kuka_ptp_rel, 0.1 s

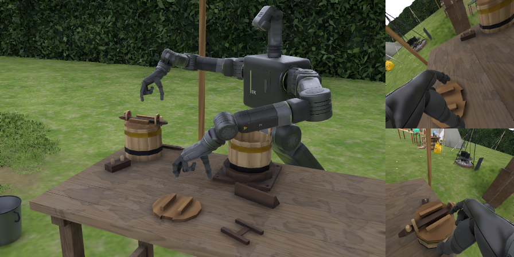R joints 94 65 -80 113 71 -65 75, 520 -236 255, 10 41 -91, 97 -25 -1, 51, tips 15 2 124, 15 92 126, 6 43 74, -10 40 66, -21 39 60. L joints 92 57 -100 77 113 -45 -25, 574 305 107, -5 -10 -99, -80 60 -2, 96, tips 15 10 124, 23 -103 125, 6 -103 125, -10 -41 66, -21 -39 59. Torso joints 283. Base. Camera 1087 1326 638, -42 -85 -31, -90 45 0

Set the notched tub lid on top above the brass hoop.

R: PTP_REL {A1 0.01, A2 0.06, A3 0.01, A4 0.07, A5 0.00, A6 0.00, A7 0.02}
R: GRIP(50.3)
L: PTP_REL {A1 0.04, A2 0.06, A3 -0.02, A4 0.11, A5 -0.05, A6 0.02, A7 0.07}
SET_base({forward 13.8, left -8.5, turn_left -1.36})
